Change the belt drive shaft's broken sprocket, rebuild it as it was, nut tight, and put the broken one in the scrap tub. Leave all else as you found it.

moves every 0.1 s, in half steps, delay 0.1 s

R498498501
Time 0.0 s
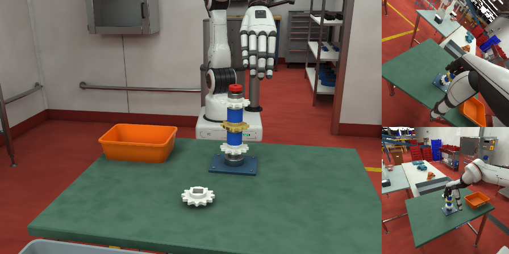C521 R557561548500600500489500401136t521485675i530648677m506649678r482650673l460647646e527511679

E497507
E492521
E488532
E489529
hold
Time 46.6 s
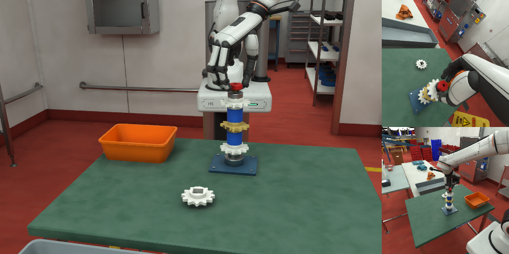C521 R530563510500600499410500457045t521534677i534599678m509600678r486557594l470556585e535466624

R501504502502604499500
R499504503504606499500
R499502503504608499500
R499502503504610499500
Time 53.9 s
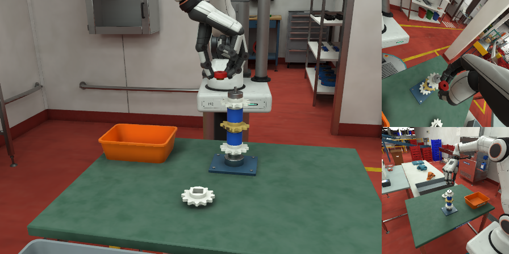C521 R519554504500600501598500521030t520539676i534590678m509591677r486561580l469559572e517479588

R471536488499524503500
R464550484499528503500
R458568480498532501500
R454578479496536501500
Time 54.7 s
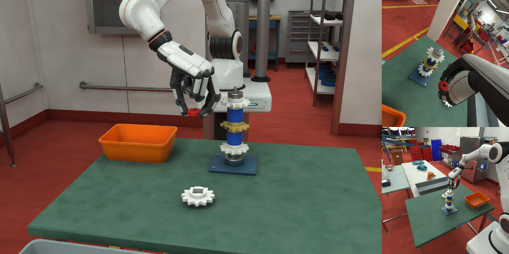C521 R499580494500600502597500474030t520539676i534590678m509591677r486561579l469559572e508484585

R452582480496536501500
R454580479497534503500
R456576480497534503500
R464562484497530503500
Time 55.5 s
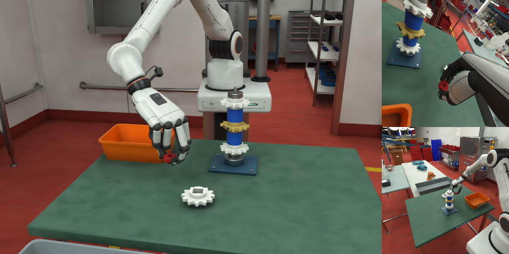C521 R483609486501600501576500434030t520539676i534590678m509591677r486561579l469559572e499493579

R497558499
R501548502
R501532502
R501516502t502517496i499491498m500492497
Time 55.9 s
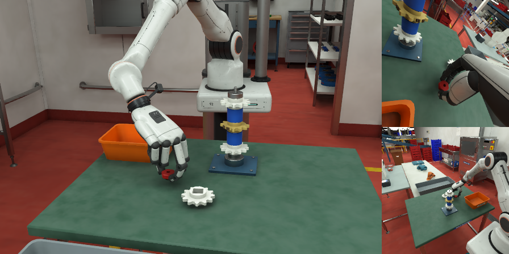C521 R481620485500600501575500434030t520539676i534590678m509591677r486561579l469559572e496498575

R501504502t500502500i500499500m500499500
Rt500499500i500501500m500501500
Rt500499500i499502500m500502500
Rt500499500i499502500m500502500
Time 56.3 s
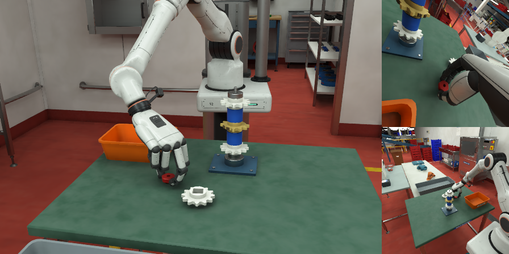C521 R481624485500600500575500434033t520537677i534591678m509592678r486561579l469559572e496499575

Rt500498500i500503500m500502500
Rt500494500i500509500m500508500r500499502l500499502
Rt501493500i500511500m500507500r500497509l501497507
Ri500510500r500499507l501498506
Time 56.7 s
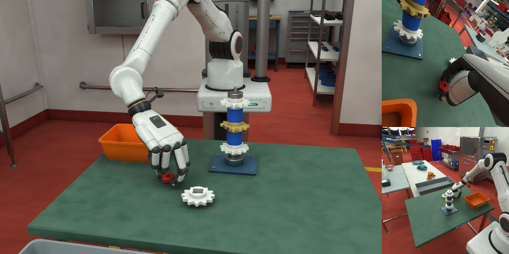C521 R481624485500600500575500434040t520534677i534595678m509596678r486561580l469559572e496499574

Rt501499500r500499504l500500506
Rt500502500r500500503l501499505
Rl501499506
Rt500502500i500502500r500499507
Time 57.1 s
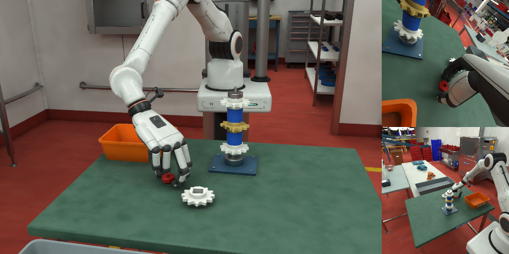C521 R481624485500600500575500434051t521530677i534604678m509601678r486558587l469557580e496499574

Rt501505499i500498499m500498499r500499504l501500501
Rt501509498i500496499m500496499r500500499l501501497
Rt501510498i500494499m500495499r500500496
Rr500500496l501501496
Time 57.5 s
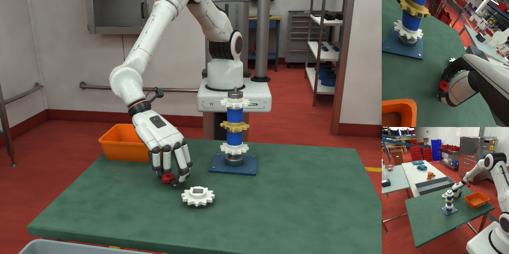C521 R481624485500600500575500434047t521534676i534604677m509600677r486557593l470556584e496499574

R503498501t499493501i500500501m500503501r500500503l500500503
Rt499490502m500505501r500500503l500498504
Rt499491502
Rt500497500m500501500r500500502l500500501
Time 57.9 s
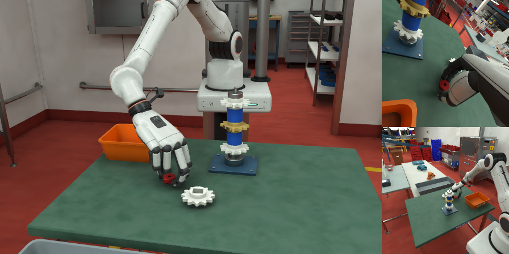C521 R482624485500600500575500434041t522537676i534600678m509598677r486557591l470556582e496499574

hold
R500496500t500501500
R500480500
R501458502
R503430503
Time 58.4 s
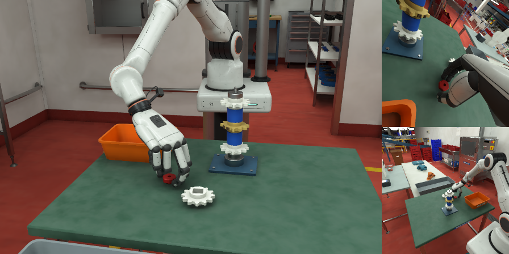C521 R482623485500600501575500434048t521532677i534601678m509601678r486557594l469556584e496499575

R506410505t500498500i500502500m500502500
R520402510t500497500i500503500m500503500
R535406518
R547408523
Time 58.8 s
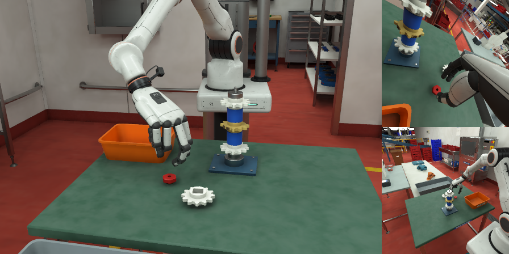C521 R482608485500600500575500434049t521531677i534602678m509602678r486557594l469556584e501490581

R553412527
R555414529
R556412531
R556412531
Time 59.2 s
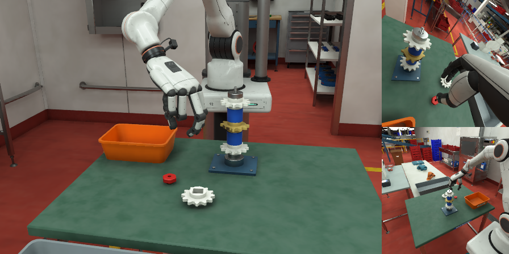C521 R494586491499600500575500434053t521529677i534604678m509604678r486557594l469556584e510479592

R555414529
R555412529
R558414530
R561420533
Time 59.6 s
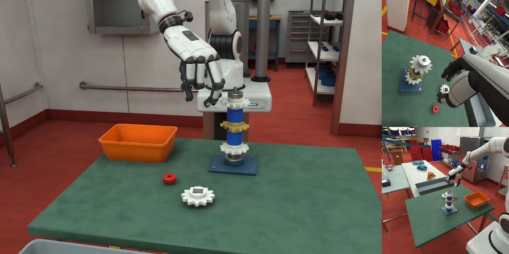C521 R504570496499600500575500434053t521529677i534604678m509604678r486557594l469556584e519471605

R568430535
R573456540
R578484540
R563518535
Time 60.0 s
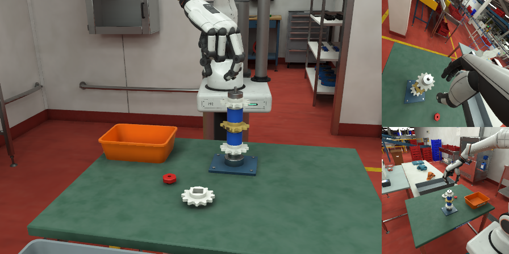C521 R520553505499600500575501434053t521529677i534604678m509604678r486557594l469556584e526467617

R541544523
R518560511
R506564505
R499552503
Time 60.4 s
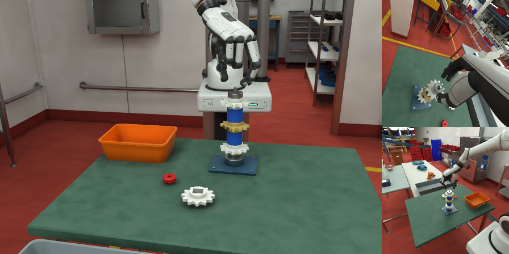C521 R530561510499600501575501434053t521529677i534604678m509604678r486557594l469556584e529466622

R499536503
R498516501
R499504503
hold
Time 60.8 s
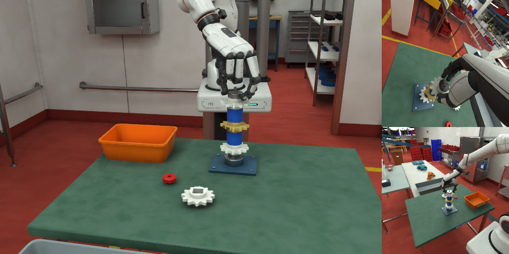C521 R530570510500600501575501434053t521529677i534604678m509604678r486557594l469556584e528466619

Rt500504500i500498500m500498500
Rt500506500i500495500m500495500
Rt500506500
Rt500505500i500495500m500495500
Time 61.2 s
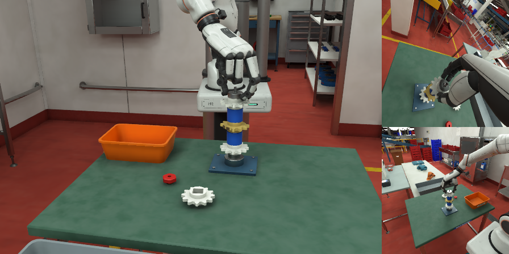C521 R530570510500600501575500434048t521532677i534601678m509602678r486557594l469556584e528466619

Rt500504500i500495500m500495500
Rt500504500i500495500m500495500
Rt500499500i500495500m499500500
Rt500505498i500499499m500498499
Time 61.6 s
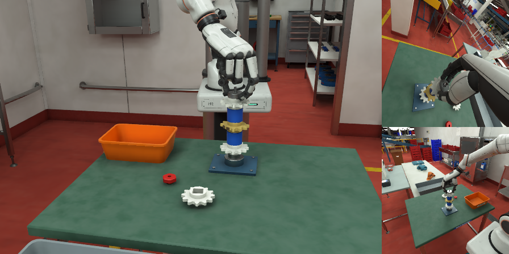C521 R530570510500600501575500434038t521536677i534596678m509596678r486557594l469556584e528466619

Rt501515496i499495498m500494497r500500497l501500497
Rt502524494i499491498m500490497r500500496
Rt502521495i499490498r500500496l501501496
Rt502521495r500500496l501501496
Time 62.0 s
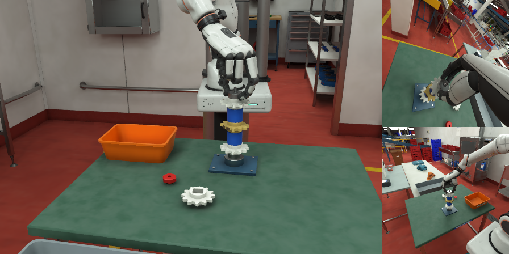C521 R530570510500600501575500434036t521539676i534595678m509596677r486557591l470556582e528466619

Ri498489497m499490496r500500496
Rt502521494m499489496r500501496l500501497
Rt502522494r499501496l500501497
Rr499501496l500501497
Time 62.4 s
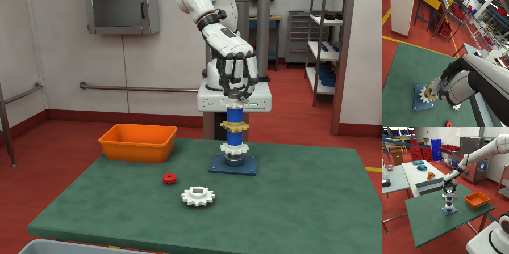C521 R530570510500600500575500434035t521539676i534595678m508595677r486558586l470557578e528466619

Rt502523494r499501496l500501497
Ri498488497r500501497l500501497
R501490502
R501482502m500489496r500502498l500501498
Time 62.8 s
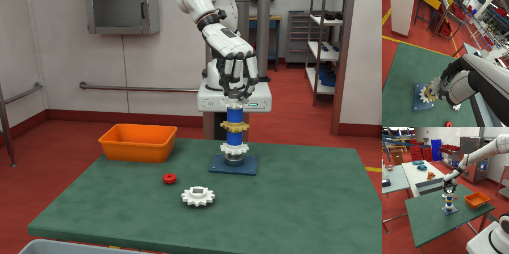C521 R530570510500600501575500434035t521539676i534595678m508595677r486559582l469559574e528466619

R501468502
R500460500
R498454501
R498456501
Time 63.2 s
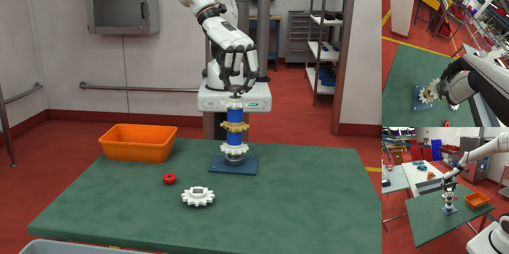C521 R530564510500600500575500434035t521539676i533595678m508595677r486560580l469560572e529466621

R488454495
R477458486
R452476473
R430496459
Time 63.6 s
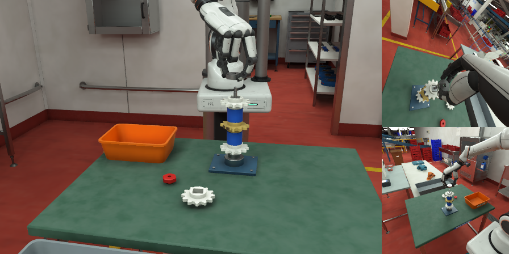C521 R528555508500600500575500434035t521539676i533595678m508595677r486560580l469560572e529466622

R418524452
R420544454
R428564458
R435576462
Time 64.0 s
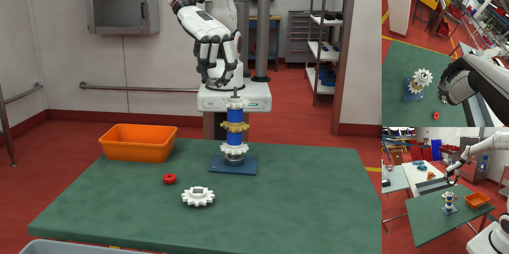C521 R512559498500600501575500434035t521539676i533595678m508595677r486560580l469560572e521470608

R439582465
R439580465
R439580467
R439582467
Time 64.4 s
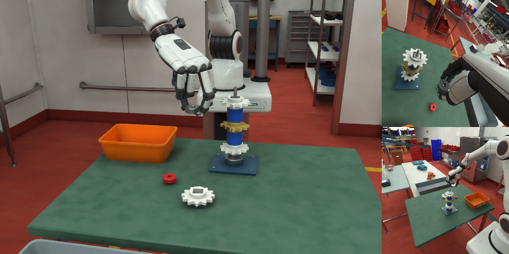C521 R498576490501600501575501434035t521539676i533595678m508595677r486560580l469560572e512477594

R439582465
R440582464
R449582470
R459580475
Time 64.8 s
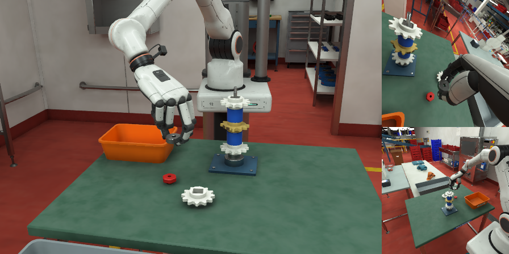C521 R484594482501600502575501434035t521539676i533595678m508595677r486560580l469560572e502489581

R474568485
R488550495
R498524501
R503504501
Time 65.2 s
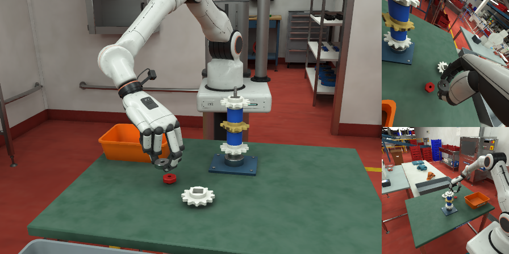C521 R478609478501600502575501434035t521539676i533595678m508595677r486560580l469560572e496499574

hold
hold
R510510520
R520522536
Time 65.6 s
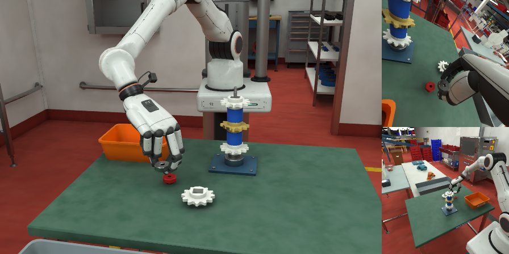C521 R478611478500600501575500434035t521539676i533595678m508595677r486560580l469560572e496499574

R522530537
R515534527
R509532514
R504524507t502518496i499491498m500492498
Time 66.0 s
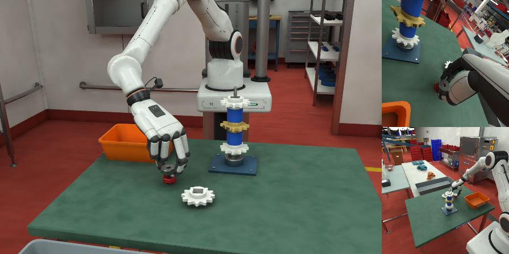C521 R481616484500600500575500434035t521539676i533595678m508595677r486560580l469560572e497497576

R501510502t501506499i500497499m500497499
R501502502t500499500i500501500m500501500
Rt500499500i500502500m500501500
Rt500499500i500502500m500502500
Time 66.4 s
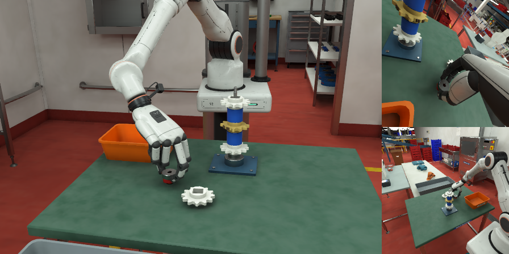C521 R482620485500600500575500434037t521538677i534595678m508596678r486560580l469560572e497498575

Rt500498500i500502500m500502500
Rt500494500i500505500m500506500r500499502l500499502
Rt500492500i500506500m500507500r500496504
Rt500495500m500504500r500498508l500498506
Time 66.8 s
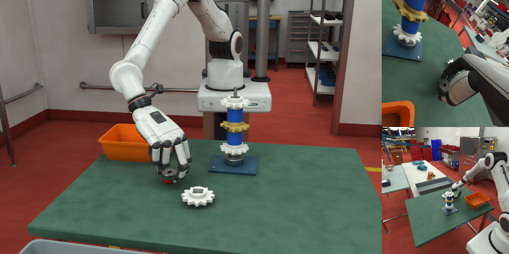C521 R482621485500600500575500434041t521536677i534598678m508598678r486560580l469560572e497498575

Rr500499506l501497508
Rr500500504
Rr500500503l501501504
Rr500500503l501500502
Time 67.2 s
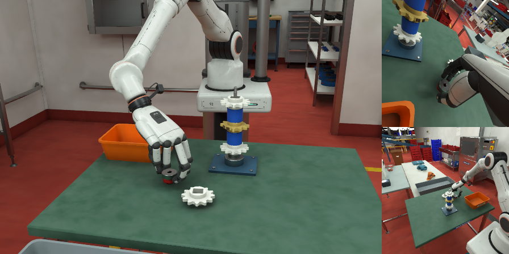C521 R482621485500600500575500434053t521529677i534603678m509604678r486557588l469556581e497498575

Rr500500503l501500502
Rr500500503
R501494502r500500503l500499502
R501476502
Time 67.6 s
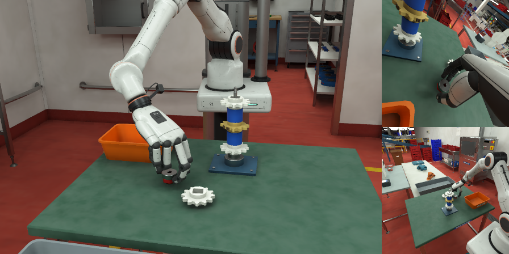C521 R482621485500600500575500434053t521529677i534603678m509604678r486557592l470556583e497498575

R501454502
R506428505l501500500
R513410508t500497500i500503500m500503500
R531402518t500492500i500509500m500508500
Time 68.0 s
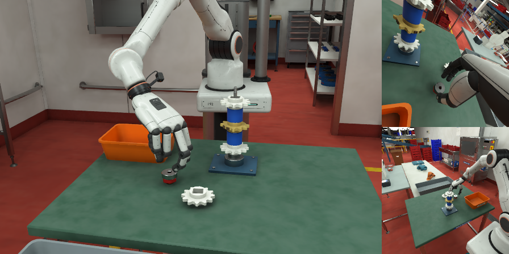C521 R482609485500600500575500434053t521529677i534603678m509604678r486557593l470556585e499493579

R546406525t500486500i500514500m500513500
R553410529t501483500i500516500m500516500
R555412529
R558410530
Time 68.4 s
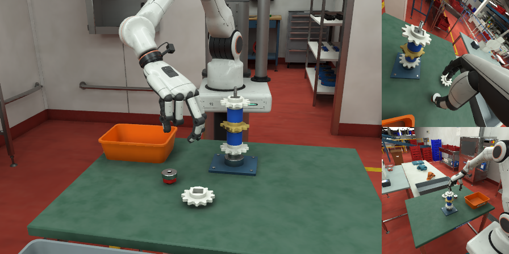C521 R492589490499600500575500434085t521513677i534620678m509620678r486557593l470556585e507482589

R556412531
R556410531
R556412531
R558412532
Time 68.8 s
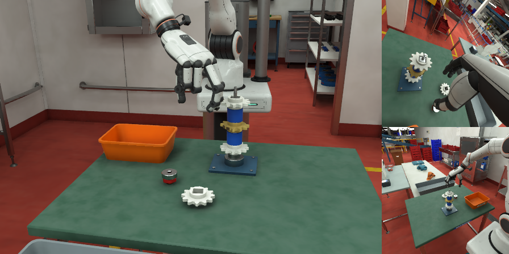C521 R504570496499600500575500434092t522509677i534623678m509623678r486557593l470556585e517473601

R559416534
R568434537
R578456542
R576486541
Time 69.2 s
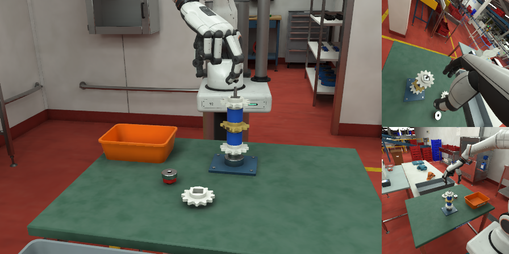C521 R518554504499600500575500434092t522509677i534623678m509623678r486557593l470556585e525468614

R561518535
R538554521
R518578511499500498500
R503582503
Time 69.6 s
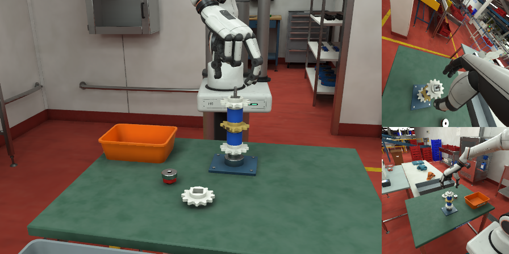C521 R529561510499600500575501434092t522509677i534623678m509623678r486557593l470556585e529466623

R499572503
R499554503
R499536503
R499516503
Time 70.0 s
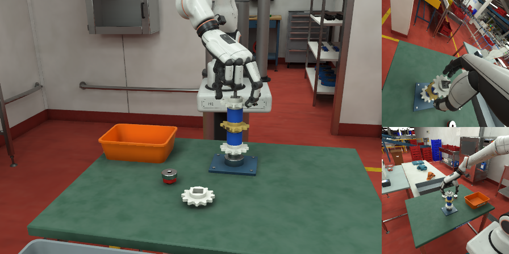C521 R530575510500600500575500434092t522509677i534623678m509623678r486557594l470556585e528467618

hold
hold
Rt500504500i500497500m500497500
Rt500506500i500495500m500495500
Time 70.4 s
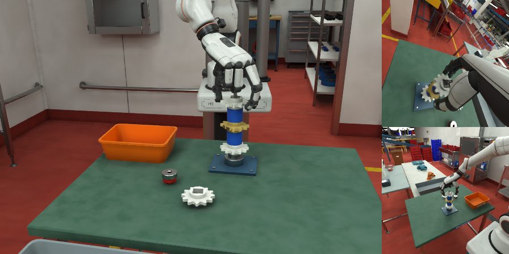C521 R530576510500600500575500434092t522510677i534623678m509623678r486557594l470556585e527467617

Ri500495500
Rt499505500i500495500m500495500
Rt499504500i500495500m500495500
Rt500504500i500495500m500495500
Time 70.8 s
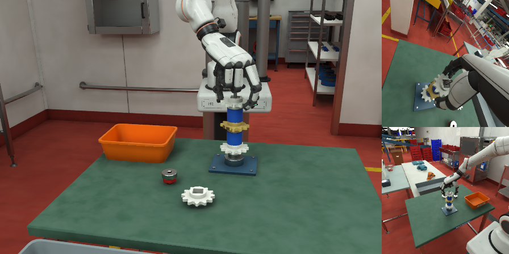C521 R530576510500600500575500434079t521516677i534616678m509617678r486557594l470556585e527467617

Rt500499500i500495500m500495500
Rt500504500i500498500m500498500
R499500503t501515499i499494500m500494499r500500497l500500497
R499500503t501525497i499490499m500491498r500500496l501500496
Rt502525497i499488499m500489498r500500496
Rt502526496i499486498m500486497r500500496l501501496
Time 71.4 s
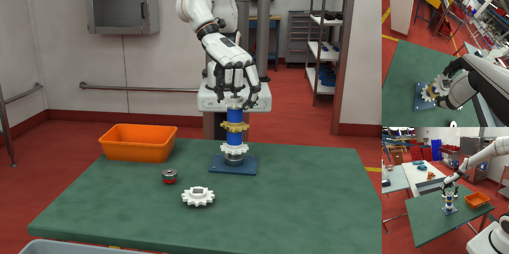C521 R530576510500600500575500434074t521519677i533614678m509614678r486557591l470556582e527467617

Rr500500496
Rr500501496l501501497
Rr500501496l500501497
hold
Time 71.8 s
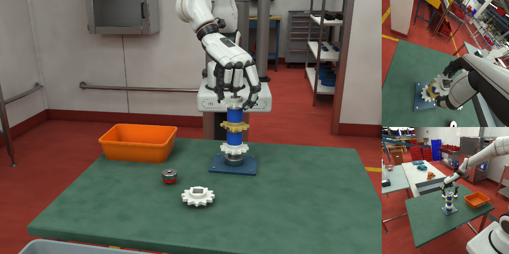C521 R530576510500600500575500434073t521519677i533613678m509613678r486557586l470557578e527467617

Rt501526496r499501496l500501497
R501494502
R501476502r499501497l500501497
R499452503
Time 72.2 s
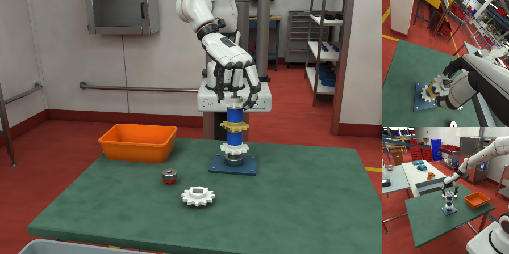C521 R530576510500600500575500434073t521519677i533613678m509613678r486558582l470558574e527467617

R499428503t502526496r500502498l500501498
R501416502
R509418503
R525430505
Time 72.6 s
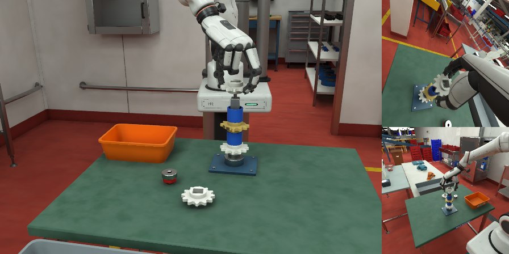C521 R530562510500600500575500434073t521519677i533613678m509613678r486560579l469559572e529466622

R552458511
R572490515
R574532516
R567562514
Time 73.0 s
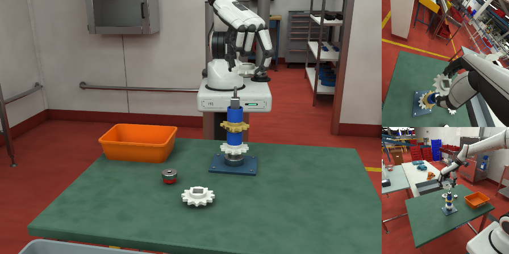C521 R540553512500600500575500434073t521519677i533613678m509613678r486560579l469559572e531465629

R561586514
R557594514
R552596513
R550598513
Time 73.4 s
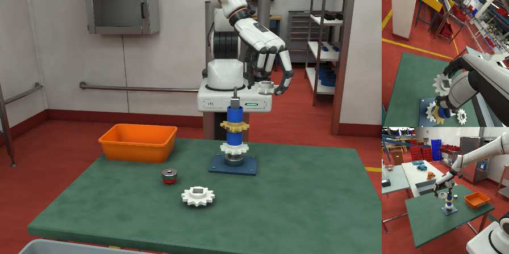C521 R554570515499600501575501434073t521519677i533613678m509613678r486560579l469559572e532465627

R550598513
R550596512
R552596513
R550598513
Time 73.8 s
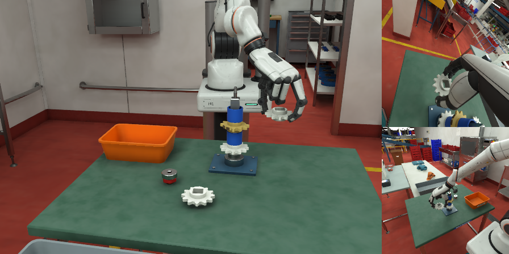C521 R565591517499600501575501434073t521519677i533613678m509613678r486560579l469559572e533466618

R542596512
R531598511
R515586508
R503566503
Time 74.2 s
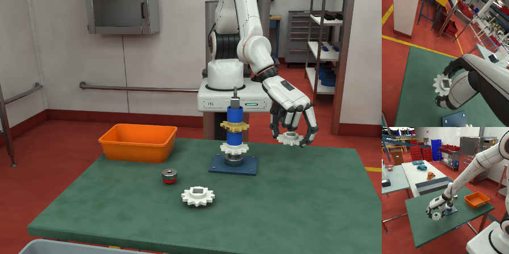C521 R575613520499600501575501434073t521519677i533613678m509613678r486560579l469559572e537470604

R496544501
R496528501t502520498i500490499m499490498r500501500
R496512501t501507500i500497500m500497500
Rt500499500i500501500m500501500r500499500
